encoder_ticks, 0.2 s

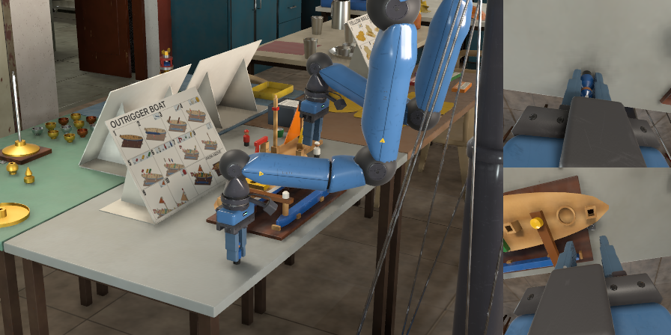R joints -6 4 112 -1 -111 5, 462 -180 140, 9 0 -100, 0 -100 0, 41. L joints 29 -3 98 0 -96 -29, 376 383 26, 0 1 -100, 0 -100 -1, 21. Torso joints 754. Base. Camera -561 1890 901, 48 -81 -35, -86 -51 0
1982,2091,3320,2039,790,2109,41,2380,2018,3169,2043,957,1716,21,754,0,0,2048

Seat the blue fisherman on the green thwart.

1983,2091,3320,2039,790,2109,41,2368,2017,3216,2043,911,1727,10,754,0,0,2048
